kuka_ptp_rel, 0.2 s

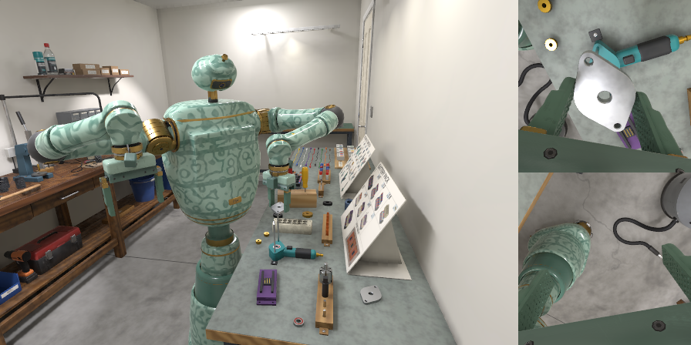R joints 144 86 -122 121 149 -131 83, 328 -413 325, 0 0 -100, 0 -100 0, 110. L joints 100 22 -105 118 116 -90 38, 348 50 184, 0 -1 -100, 99 12 -1, 57. Torso joints 415. Base. Camera 1080 -610 613, -75 59 -29, 63 78 -4

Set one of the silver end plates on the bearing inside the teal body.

R: PTP_REL {A1 0.03, A2 0.01, A3 0.01, A4 0.06, A5 0.04, A6 -0.04, A7 0.08}
L: PTP_REL {A1 -1.53, A2 -2.95, A3 0.20, A4 -3.27, A5 -0.69, A6 0.13, A7 -2.19}
L: GRIP(47.1)
